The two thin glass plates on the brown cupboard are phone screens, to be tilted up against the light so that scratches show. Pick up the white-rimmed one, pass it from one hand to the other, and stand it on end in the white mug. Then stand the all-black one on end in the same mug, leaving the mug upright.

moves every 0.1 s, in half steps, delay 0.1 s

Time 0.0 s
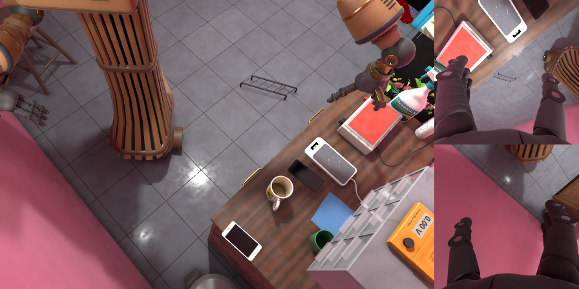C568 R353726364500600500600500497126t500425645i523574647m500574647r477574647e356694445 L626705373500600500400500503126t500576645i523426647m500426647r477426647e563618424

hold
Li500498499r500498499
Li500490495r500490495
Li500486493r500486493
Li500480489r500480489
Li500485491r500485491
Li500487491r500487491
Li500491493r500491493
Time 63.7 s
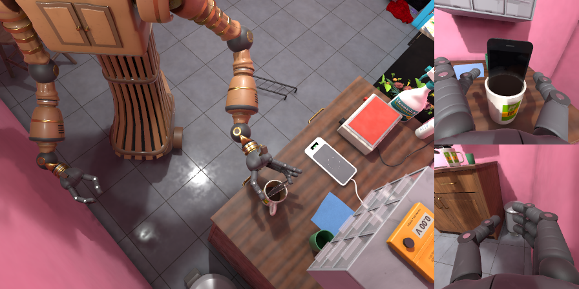C568 R400793314581513444443502418022t500479645i523519647m500519647r477518646e355739419 L565746311548499412412499452099t500560646i523403634m500443647r477402633e536714441

L495498510i500496496
L490496519
L483492531i500497497
L476486544i500498498
L471480555
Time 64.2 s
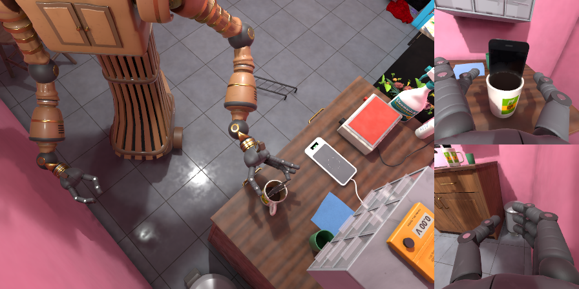C568 R400793314581513444443502418022t500479645i523519647m500519647r477518646e355739419 L563745315548499412412499452099t500559645i523401633m500443647r477402633e537712445

L468478563
L466478563
L466480561i500497498
L471480555
L478484542i500496496
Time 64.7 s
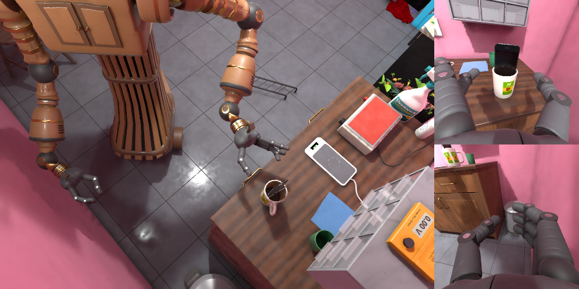C568 R400793314581513444443502418022t500479645i523519647m500519647r477518646e355739419 L554740331548500412412499452099t500559645i523402633m500443647r477402633e544700456

L485490527i500497497
L493494513
hold
hold
hold
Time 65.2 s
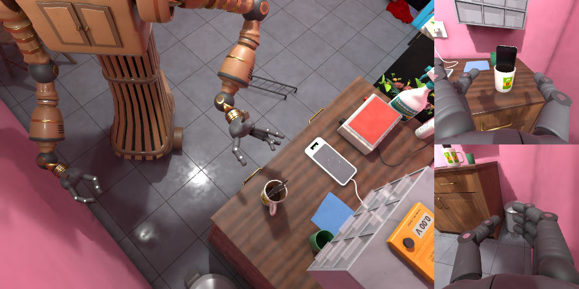C568 R400793314581513444443502418022t500479645i523519647m500519647r477518646e355739419 L550738338548499412412499452099t500559645i523398629m500443647r477402633e547694458

hold
hold
hold
hold
hold
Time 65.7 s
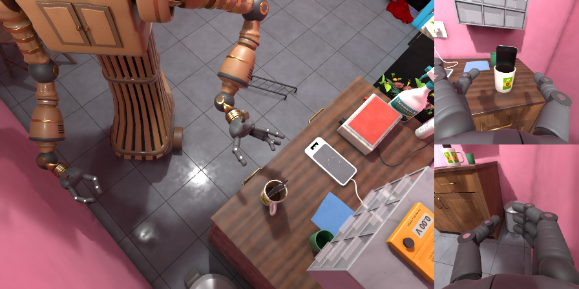C568 R400793314581513444443502418022t500479645i523519647m500519647r477518646e355739419 L550738338548499412412499452099t500559645i523398629m500443647r477402633e547694459

hold
hold
hold
hold
hold
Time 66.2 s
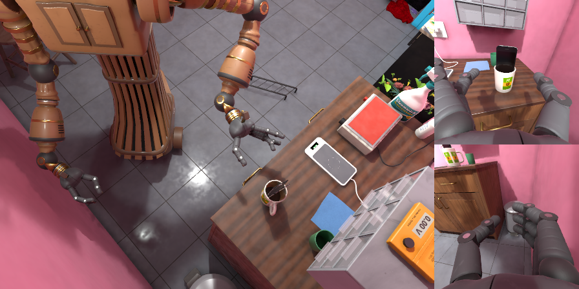C568 R400793314581513444443502418022t500479645i523519647m500519647r477518646e355739419 L550738338548499412412499452099t500559645i523398629m500443647r477402633e547694459

done
